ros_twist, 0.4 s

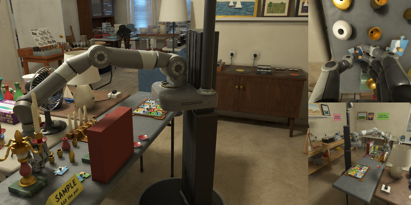R 771 130 34, -2 8 -100, -82 57 6, 8, tips 0 -16 175, 30 13 177, 0 16 178, -30 13 177. Base. Camera 480 1321 722, -22 -92 -34, -97 24 -2

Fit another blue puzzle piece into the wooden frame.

twist: {linear: {x: -0.001, y: -0.002, z: 0.045}, angular: {x: 0.00, y: 0.00, z: 0.00}}
gripper: {position: 0.000}
thumb: {thumb_x: 0.000, thumb_y: 0.000, thumb_z: 0.000}
index: {index_x: 0.000, index_y: 0.000, index_z: 0.000}
middle: {middle_x: 0.000, middle_y: 0.000, middle_z: 0.000}
ring: {ring_x: 0.000, ring_y: 0.000, ring_z: 0.000}
cmd_vel: {linear: {x: 0.000, y: 0.000}, angular: {z: 0.000}}
